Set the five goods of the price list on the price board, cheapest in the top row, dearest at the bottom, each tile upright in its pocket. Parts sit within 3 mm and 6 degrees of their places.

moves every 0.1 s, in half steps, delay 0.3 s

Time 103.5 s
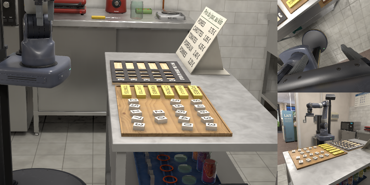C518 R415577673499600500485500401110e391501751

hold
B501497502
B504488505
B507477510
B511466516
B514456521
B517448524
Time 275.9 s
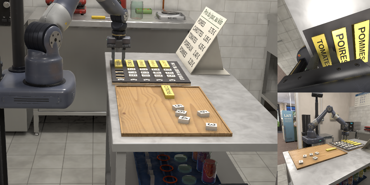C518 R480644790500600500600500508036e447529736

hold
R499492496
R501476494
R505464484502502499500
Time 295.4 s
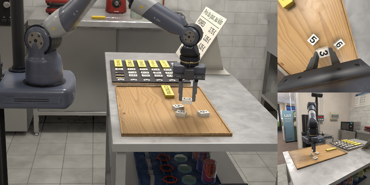C518 R541634643500600499600500493035e475528661

R445498597502496499500
R445498597
R444498598501496502500
R444500595501496502500
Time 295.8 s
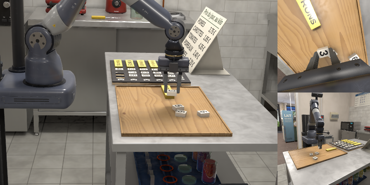C518 R531634662501600499600499496035e468520671

R445500597501496502500
R444498595501496502500
R444498598501496502500
R445498597502496499500
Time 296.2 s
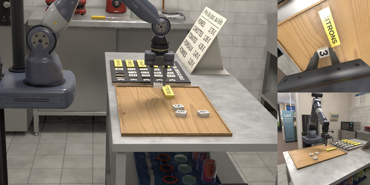C518 R518634686500600499600500499035e461514681

R446500594502496499500
R444500598501496502500
R445500597501496502500
R445498597501496502500
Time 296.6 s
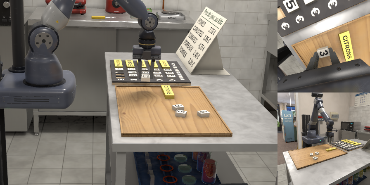C518 R506634707501600499600499502035e454511690

R445498597503496500500
R445500597503496500500
R446502594501496502500
R449510589501496502500
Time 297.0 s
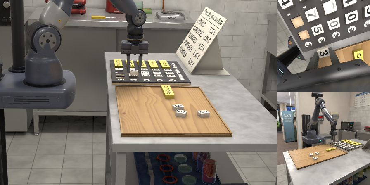C518 R496634726500600499600500505035e448510700

R456518578
R473524551501498502500
R487526522
R496518505
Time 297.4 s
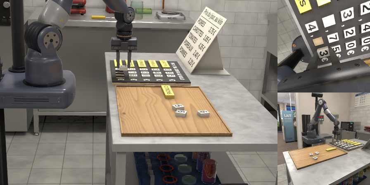C518 R484637746500600499600500507035e445512709

hold
hold
hold
hold
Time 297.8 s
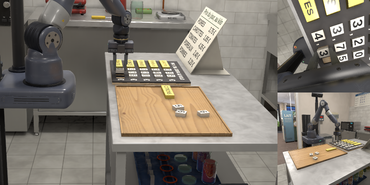C518 R484640748500600500600500508035e447514713

hold
R499500496
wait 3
R500500497
R500504497
R499508498
R499510498
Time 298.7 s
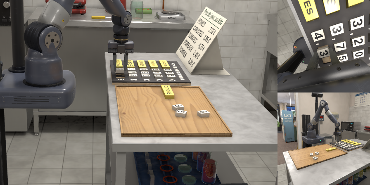C518 R484640748500600500600500508035e447514713

R499510498
R499510498
R499510498
hold
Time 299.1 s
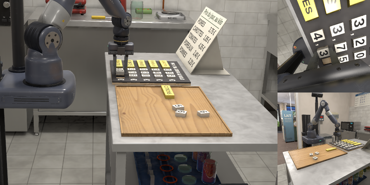C518 R484643748500600500600501508035e448515714

R500502497
hold
hold
R499498498
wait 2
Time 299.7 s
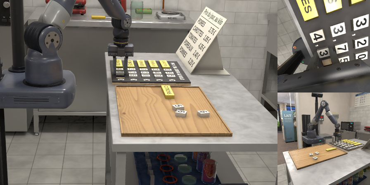C518 R484644748500600500600501508035e449516714

R500500497
R500500497500500500511
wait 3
R499494498
R502480496
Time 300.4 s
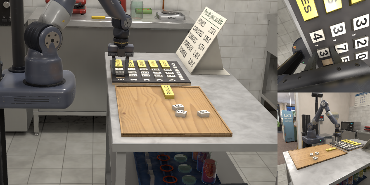C518 R484644748499600500600501508046e449516714

R506468485502498499500
R520466460502496499500
R535470433500494500500
R547480417500492500500
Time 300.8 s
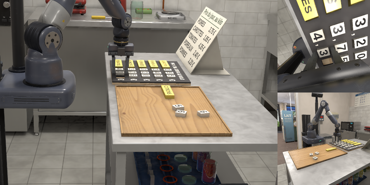C518 R484641747500600500600500508046e447514712

R551490406499490498500
R552496403499490498500
R553498402499492498500
R553500402500492500500
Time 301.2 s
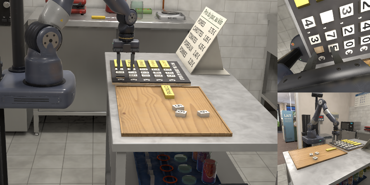C518 R492636733500600501599500513046e449511702

R553500405498490501500
R553500405497490500500
R552500403499492498500
R552500403499492498500
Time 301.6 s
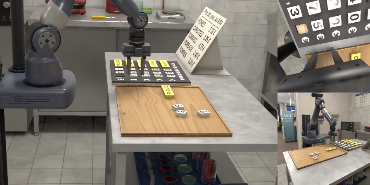C518 R503636712500600501598500520046e454512693

R553498405499492498500
R553500405499492498500
R553500405499490498500
R553500405499490498500
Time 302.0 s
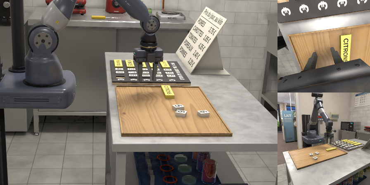C518 R515636691500600501597500526046e460514683

R551500406497492500500
R552500403497492500500
R551502406500492500500
R546506415500492500500
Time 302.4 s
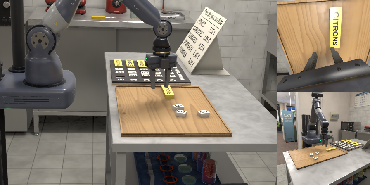C518 R526636670500600501595500533046e467519674

R538512428499492498500
R525518453
R513518475499498498500
R504510489
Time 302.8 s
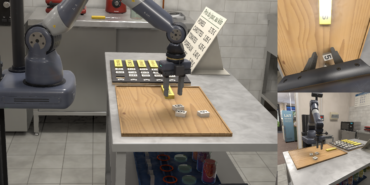C518 R537637651499600500592500538046e474526665

hold
hold
hold
hold
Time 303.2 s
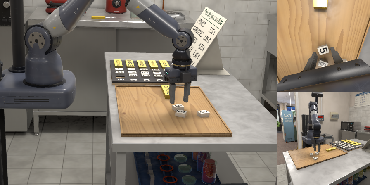C518 R540640646500600500592500540046e476529663

R497498502
R498498504
hold
hold
R497508500
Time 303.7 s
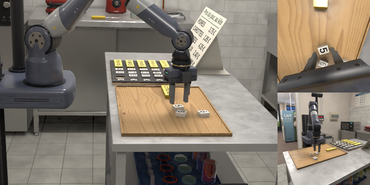C518 R540640646500600500592500540046e476528663

R494516499
R494522499
R497520500
R499512498
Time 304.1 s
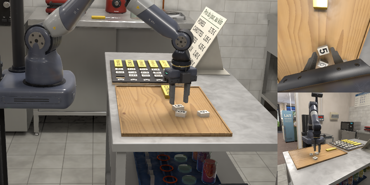C518 R539643646500600500592500540046e477529663

R499504498
hold
R498500501500502500480
R498498501
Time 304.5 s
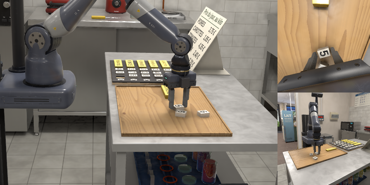C518 R539645646500600500592500540046e478530662

R498498501500500500500
hold
R497496500
R497482500
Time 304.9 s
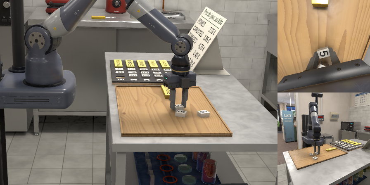C518 R539645646500600500592500539035e478531662

R495466506
R480456530500504500500
R464456555500506500500
R450466576500508500500
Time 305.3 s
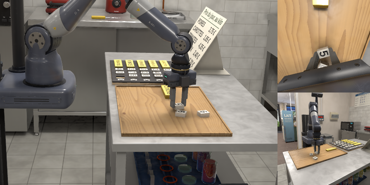C518 R539642647500600500592500539035e476529663

R444480588501508502500
R440490596501510502500
R440496596500510500500
R439500594500510500500
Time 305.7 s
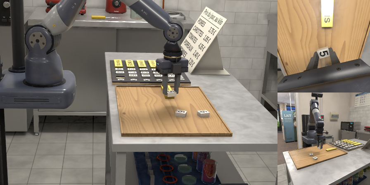C518 R530635662500600500594500534035e468519671

R440500593503508500500
R441498595503508500500
R440498593501510502500
R440500593501510502500
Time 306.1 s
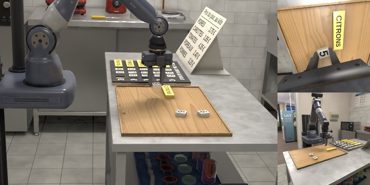C518 R515634686500600500596500527035e459514681

R441500595503510500500
R440498596503510500500
R440498596501510502500
R440502596500508500500
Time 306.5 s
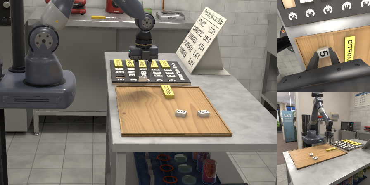C518 R504635704500600500598500520035e452510690

R441504595500508500500
R445508587501508502500
R451516575503508500500
R469524549503506500500
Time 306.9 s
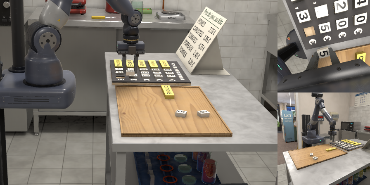C518 R491635725501600499599500513035e446509699

R485528524501504502500
R498518507
hold
hold
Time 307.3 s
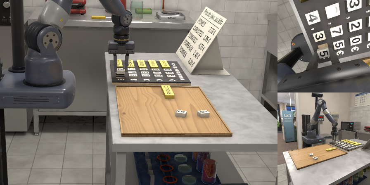C518 R484640736500600499600500509035e446512706

hold
hold
hold
R499500496
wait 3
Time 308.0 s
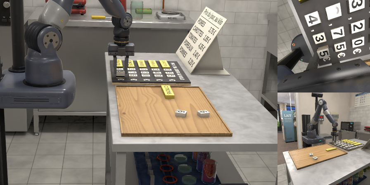C518 R484641736500600500600500508035e447512707

R499500498
R500504500
R500508500
R500510497
R500510497
R499510498
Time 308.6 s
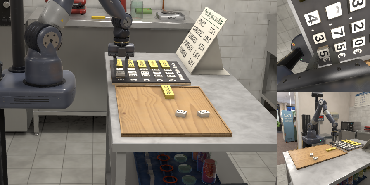C518 R484642736500600500600500508035e448512708

R499510498
R499508498
hold
hold
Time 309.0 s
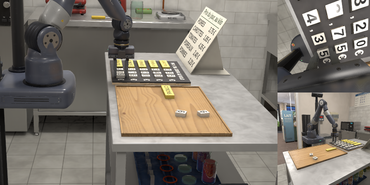C518 R484644736500600500600500508035e449514709

R499498498
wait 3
R500500497500500500511
hold
hold
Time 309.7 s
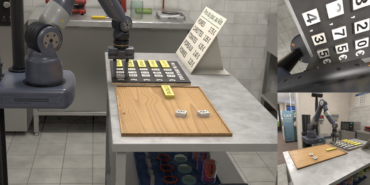C518 R484644736500600500600500508035e449514709

hold
R499494498
R499480498
R499462498
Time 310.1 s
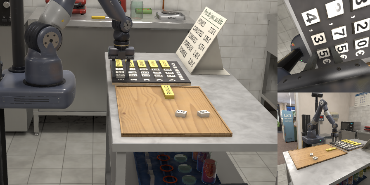C518 R484644736500600500600500508046e450514709

R498442494
R494426485502500499540
R491414472502500499540
R487410460500500500540
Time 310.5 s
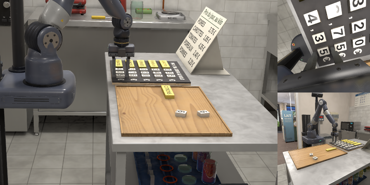C518 R484639736500600500600500509046e445510705

R485420454498500501540
R487436457498500501540
R491454464500500500532
R493472478
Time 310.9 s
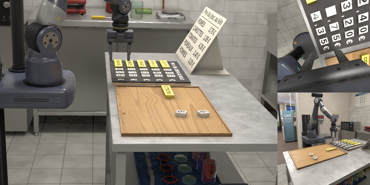C518 R482620730501600500600499508074e430503692

R496488488
hold
hold
hold
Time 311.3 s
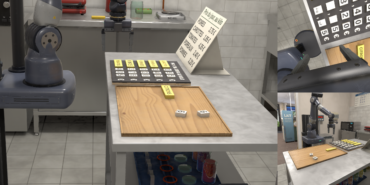C518 R480612723501600500600499508109e424501687

hold
hold
hold
hold
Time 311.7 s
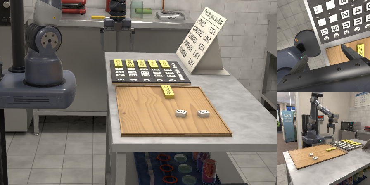C518 R480612723500600500600500508110e424501687

hold
hold
hold
hold
